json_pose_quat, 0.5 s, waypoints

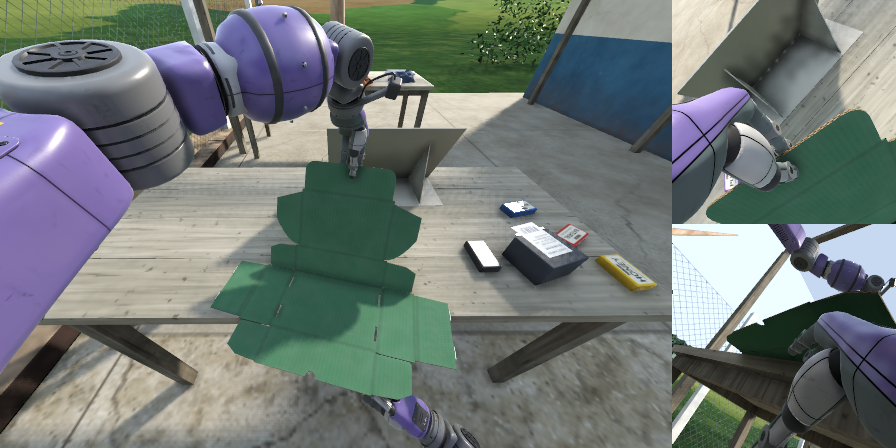R 291 -60 681, 49 82 -30, 16 26 95, 72, tips 15 -12 123, 15 106 123, 6 44 74, -10 40 66. L 632 -41 1032, -25 7 -97, -93 27 26, 0, tips 15 -39 124, 23 -52 126, 3 -51 126, -13 -52 121. Base. Head 0 43. Camera 178 0 1292, 73 0 -68, 0 -100 0
{"right": {"position": [0.291, -0.060, 0.681], "rotation": [0.156, 0.214, 0.778, 0.569], "gripper": 0.072, "thumb": [0.015, -0.012, 0.123], "index": [0.015, 0.106, 0.123], "middle": [0.006, 0.044, 0.074], "ring": [-0.010, 0.040, 0.066]}, "left": {"position": [0.632, -0.041, 1.032], "rotation": [0.082, 0.596, -0.792, -0.103], "gripper": 0.000, "thumb": [0.015, -0.039, 0.124], "index": [0.023, -0.052, 0.126], "middle": [0.003, -0.051, 0.126], "ring": [-0.013, -0.052, 0.121]}, "base": [0.000, 0.000, 0.000], "head": [-0.001, 0.750]}

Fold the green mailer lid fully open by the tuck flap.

{"right": {"position": [0.292, -0.060, 0.682], "rotation": [0.158, 0.218, 0.780, 0.565], "gripper": 0.073, "index": [0.015, 0.106, 0.124], "middle": [0.006, 0.044, 0.075]}, "left": {"position": [0.657, -0.004, 1.022], "rotation": [0.089, 0.670, -0.731, -0.095], "thumb": [0.018, -0.061, 0.115], "index": [0.020, -0.039, 0.121], "middle": [0.004, -0.046, 0.123], "ring": [-0.012, -0.048, 0.120]}, "base": [-0.001, 0.000, 0.000]}
